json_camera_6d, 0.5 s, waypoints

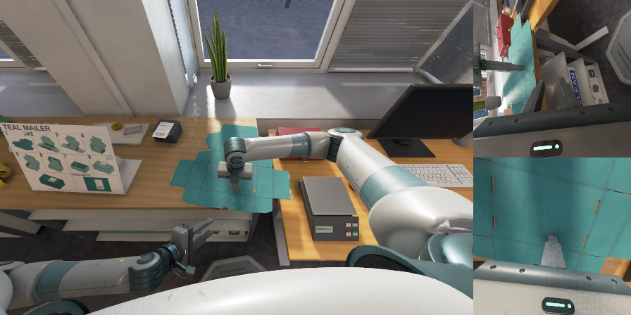R -5 137 737, 0 61 79, 100 6 -5, 0. L -106 271 647, 47 -8 88, -6 99 12, 40. Base. Head -9 52. Camera 681, 0 -61 -79
{"right": {"position": [-0.005, 0.137, 0.737], "rotation": [0.081, -0.788, 0.610, 0.997, 0.064, -0.050], "gripper": 0.000}, "left": {"position": [-0.106, 0.271, 0.647], "rotation": [0.881, 0.110, -0.459, -0.061, 0.991, 0.121], "gripper": 0.040}, "base": [0.000, 0.000, 0.000], "head": [-0.150, 0.907]}

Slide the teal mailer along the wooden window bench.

{"right": {"position": [-0.004, 0.147, 0.733], "rotation": [0.080, -0.786, 0.613, 0.997, 0.062, -0.051], "gripper": 0.000}, "left": {"position": [-0.106, 0.271, 0.647], "rotation": [0.881, 0.111, -0.459, -0.061, 0.991, 0.122], "gripper": 0.040}, "base": [0.000, 0.000, 0.000], "head": [-0.149, 0.906]}
